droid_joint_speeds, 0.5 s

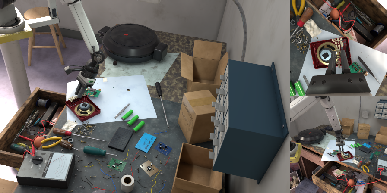R joints -35 57 100 -39 47 -28, 486 154 66, 5 -52 -85, -100 -10 0, 12. Camera 1425 -192 926, -60 45 -66, 54 84 8

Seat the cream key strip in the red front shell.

[-0.02, 0.13, -0.01, -0.06, -0.09, 0.12, 0.88]
